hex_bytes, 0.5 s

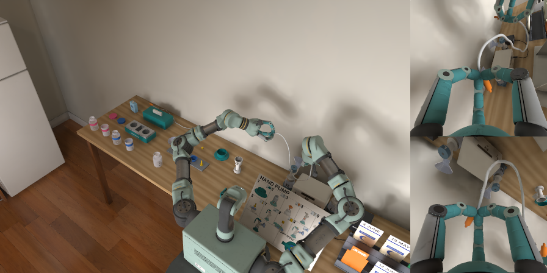R 521 1077 1039, 29 85 45, -83 -1 56, 0, tips 0 -13 131, 5 3 135, -5 2 135. L 354 1036 1185, 93 36 -6, -9 7 -99, 0, tips 0 13 132, 6 -2 134, -4 -3 134. Base. Camera 1468, 1 67 75, 100 -1 0

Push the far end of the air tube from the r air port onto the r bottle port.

8017FB800800800800F5A800800800800800800800800800802803803800800800F5880080080080080080080080080081E7AD806
